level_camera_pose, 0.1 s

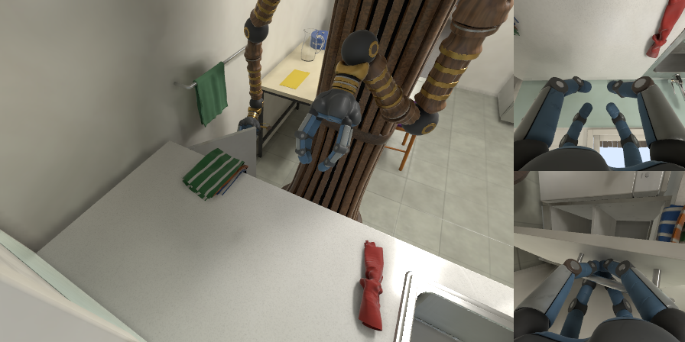R -72 968 1032, -26 42 -87, -76 -64 -8, 0, tips 0 -9 178, 9 0 179, 1 10 178, -8 1 179. L 154 482 466, -32 77 -56, 89 45 12, 48, tips 0 34 179, 34 0 179, 0 -34 179, -33 0 179. Camera 1701, 0 75 67, 100 0 0
R482742508474542413424436492000t500500500i500500500m500500500r500500500 L539621367468577444589545512048t500500500i500500500m500500500r500500500

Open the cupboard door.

R480742512474542413424436492000t500530478i457500463m500458464r543500462 L538621367468577444589545512048m500499500r499500500
